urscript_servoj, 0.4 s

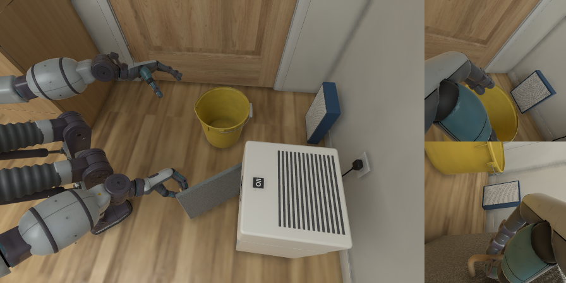R joints -6 12 -7 106 -75 -28 41, 353 -324 306, 32 -63 -71, 94 33 12, 0, tips 23 45 152, 30 69 155, 6 58 152. L joints 14 13 -16 116 19 -28 66, 556 26 493, 33 -83 -44, -88 -44 17, 119, tips 21 13 152, 30 -130 154, 6 -130 154. Torso joints 262. Camera 317 -631 1172, 27 42 -87, 79 -61 -4
servoj([-0.0998, 0.2054, -0.1198, 1.8523, -1.3012, -0.4856, 0.7185]) # right
rq_move(255) # right
set_thumb([0.023, 0.045, 0.152]) # right
set_index([0.030, 0.069, 0.155]) # right
set_middle([0.006, 0.058, 0.152]) # right
servoj([0.2510, 0.2258, -0.2707, 2.0210, 0.3345, -0.4924, 1.1570]) # left
rq_move(0) # left
set_thumb([0.021, 0.013, 0.152]) # left
set_index([0.030, -0.130, 0.154]) # left
set_middle([0.006, -0.130, 0.154]) # left
set_torso([0.262])

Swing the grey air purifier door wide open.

servoj([-0.0997, 0.2114, -0.1245, 1.8549, -1.2896, -0.4886, 0.7102]) # right
rq_move(250) # right
set_thumb([0.023, 0.042, 0.152]) # right
set_index([0.030, 0.070, 0.155]) # right
set_middle([0.006, 0.060, 0.152]) # right
